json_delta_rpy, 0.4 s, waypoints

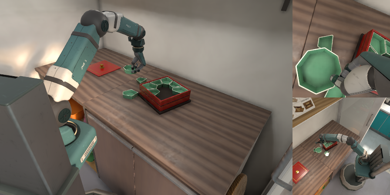R 646 -82 139, -30 53 -80, 39 -70 -61, 0, tips 33 52 118, 20 51 122, 5 40 64. Base. Camera -333 -409 640, 81 20 -56, 25 -97 1

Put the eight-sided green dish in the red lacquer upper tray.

{"arm": {"position": {"x": -50.1, "y": -111.1, "z": -0.2}, "rotation": {"roll": 0.2, "pitch": 0.5, "yaw": -20.4}, "thumb": {"thumb_x": -7.1, "thumb_y": 10.4, "thumb_z": -5.0}, "index": {"index_x": 0.1, "index_y": -6.4, "index_z": -2.8}, "middle": {"middle_x": 0.0, "middle_y": 0.1, "middle_z": 0.0}}}
